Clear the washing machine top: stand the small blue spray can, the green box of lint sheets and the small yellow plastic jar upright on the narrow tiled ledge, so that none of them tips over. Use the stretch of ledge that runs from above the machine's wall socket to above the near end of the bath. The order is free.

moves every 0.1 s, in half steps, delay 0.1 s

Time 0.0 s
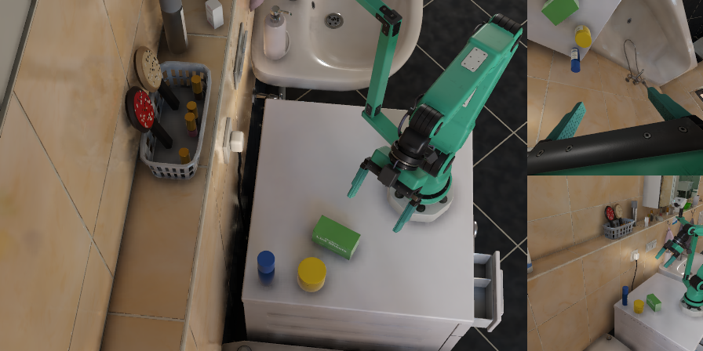C564 R555887419461577449573492432110

hold
R499506502498508495500
R496516505493520486466
R494532508490538473500
R490544511484554464500
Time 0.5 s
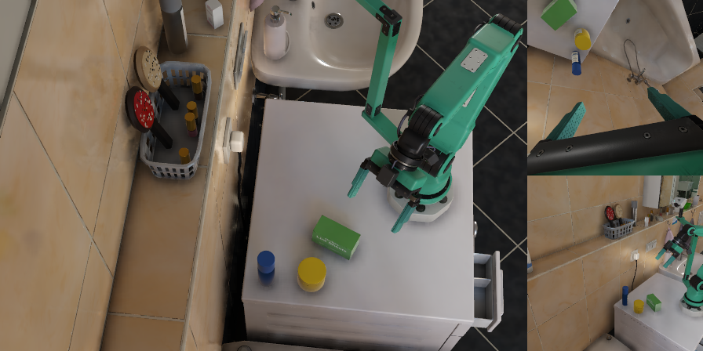C564 R555889420461578450567487427110

R489554515481566456500
R488558516480574453500
R487560518480578453500
R487562518480582453500
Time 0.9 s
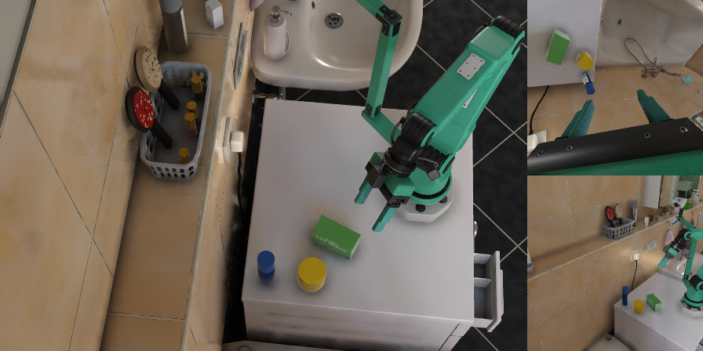C564 R553898422464582456528465411076

R487562518479582455500
R489562519481584456500
R489562519482584458500
R489560519484584459500
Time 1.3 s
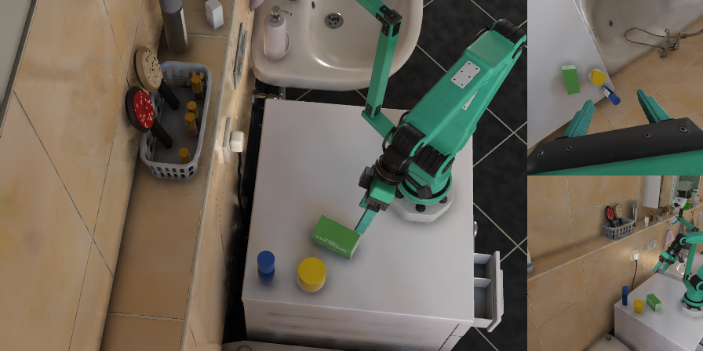C564 R551908425467587464473454415076

R489562519483586461500
R489560519484588464500
R489560519484588464500
R489560519486588465500
